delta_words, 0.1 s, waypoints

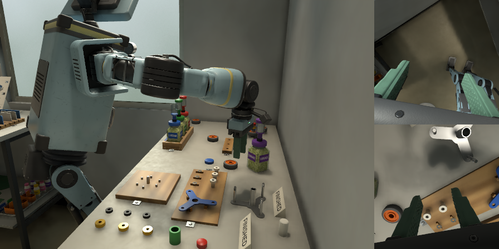R 176 352 864, -1 100 1, -51 0 -86, 44. L -333 239 1670, 1 100 0, 57 -1 -82, 80. Base. Camera 494, 0 28 96, 100 0 0

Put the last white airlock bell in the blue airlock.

R right 10 down 9 near 33 cw 3 L right 0 tipaway 0 B500500500
